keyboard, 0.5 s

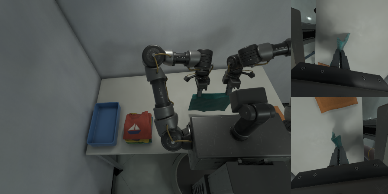R 369 820 533, -1 97 -24, -3 -24 -97, 4. L 207 820 539, -1 97 -23, 3 23 97, 4. Base. Camera 1074, -12 83 55, 99 14 0

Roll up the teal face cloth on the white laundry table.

R> d2 f35 w35 x2 L> d1 f35 w35 x3
